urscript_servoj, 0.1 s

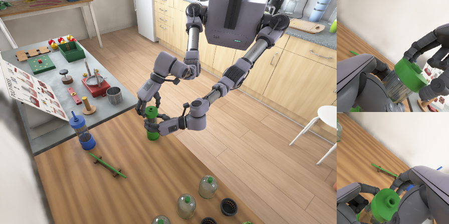R joints 49 -17 75 -30 -91 22, 677 -182 180, 1 0 -100, 92 -39 1, 66, tips 15 6 125, 24 87 125, 5 87 125, -12 42 59, -28 39 53. L joints 50 -21 41 63 -49 5, 677 -185 120, -18 -97 -18, -98 18 0, 39, tips 15 -20 124, 23 -74 125, 5 -75 126, -12 -43 56, -28 -40 51. Torso joints 557. Base. Camera 1183 151 762, -64 -31 -70, -43 90 0
servoj([0.8605, -0.2882, 1.3126, -0.5158, -1.5832, 0.3922]) # right
rq_move(79) # right
set_thumb([0.015, 0.006, 0.125]) # right
set_index([0.024, 0.087, 0.125]) # right
set_middle([0.005, 0.087, 0.125]) # right
set_ring([-0.012, 0.042, 0.059]) # right
set_little([-0.028, 0.039, 0.053]) # right
servoj([0.8736, -0.3619, 0.7167, 1.1015, -0.8512, 0.0869]) # left
rq_move(151) # left
set_thumb([0.015, -0.020, 0.124]) # left
set_index([0.023, -0.074, 0.125]) # left
set_middle([0.005, -0.075, 0.126]) # left
set_ring([-0.012, -0.043, 0.056]) # left
set_little([-0.028, -0.040, 0.051]) # left
set_torso([0.557])
set_base([0.000, 0.000, 0.0000])

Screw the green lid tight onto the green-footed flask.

servoj([0.8599, -0.1807, 1.4116, -0.1042, -1.6232, -0.0556]) # right
rq_move(77) # right
set_thumb([0.015, 0.005, 0.125]) # right
set_middle([0.005, 0.088, 0.125]) # right
set_ring([-0.012, 0.041, 0.064]) # right
set_little([-0.028, 0.038, 0.058]) # right
servoj([0.8761, -0.3621, 0.7124, 1.1040, -0.8501, 0.0855]) # left
rq_move(191) # left
set_thumb([0.016, -0.033, 0.122]) # left
set_index([0.022, -0.067, 0.124]) # left
set_middle([0.004, -0.068, 0.124]) # left
